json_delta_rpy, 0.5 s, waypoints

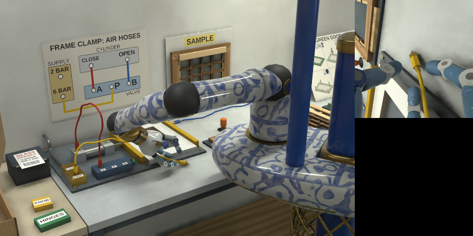R 383 65 849, -39 -64 -66, 53 43 -73, 36, tips 0 -26 147, 22 13 147, -23 13 147. Base. Camera -359 1292 1587, 47 -80 -38, -87 -50 -2

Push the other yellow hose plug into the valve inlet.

{"arm": {"position": {"x": 0.2, "y": -8.8, "z": -6.9}, "rotation": {"roll": -2.5, "pitch": -7.3, "yaw": -13.6}, "grip": 0.15, "thumb": {"thumb_x": 0.0, "thumb_y": 4.7, "thumb_z": -1.5}, "index": {"index_x": -5.6, "index_y": -3.1, "index_z": -2.0}, "middle": {"middle_x": 6.2, "middle_y": -4.1, "middle_z": -2.0}}}
